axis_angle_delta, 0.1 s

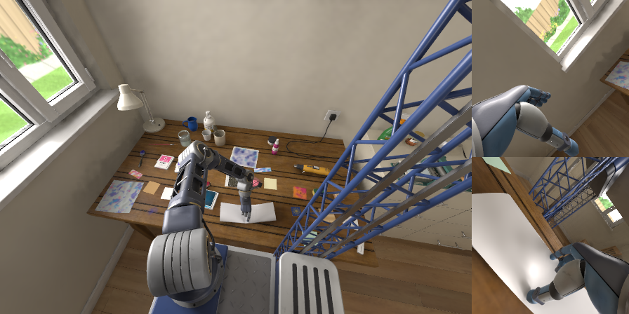R 79 -476 15, -2 7 -100, -20 98 7, 45, tips 12 1 105, 12 81 105, 5 36 62, -8 34 55. L 623 -99 595, 0 0 -100, -100 0 0, 81, tips 13 10 103, 18 -89 104, 3 -89 105, -11 -90 102. Camera 75 -76 964, 11 -63 -77, -99 -17 0

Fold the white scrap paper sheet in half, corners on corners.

right position: 0.1 0.2 -0.4; rotation: 0.99 -0.14 -0.03 0.7; gripper: 4.7; thumb: 0.1 -0.1 0.0; index: 0.0 0.1 0.0; middle: 0.0 0.0 -0.1; ring: 0.0 0.0 0.0
left position: 0.0 0.0 0.0; rotation: -0.44 -0.90 0.03 0.1
